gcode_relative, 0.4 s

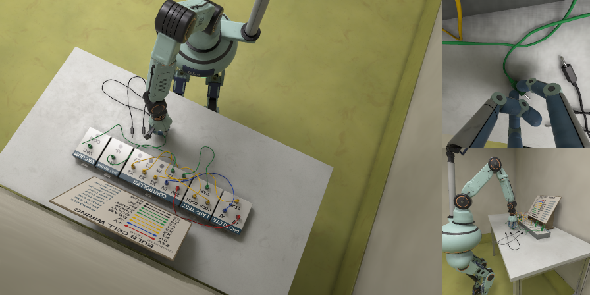R 377 -115 21, 13 11 -99, -79 -58 -17, 17, tips 0 28 99, 11 3 141, -11 2 141. Base. Camera 904 15 1531, -31 8 -95, -9 99 11

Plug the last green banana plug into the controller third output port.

G91 G1 X0.0 Y0.0 Z0.0 A0.0 B0.0 C0.0 S34.4
M100 (thumb) 0.0 0.9 1.3
M100 (index) 13.7 7.4 5.2
M100 (middle) -14.0 6.9 4.9
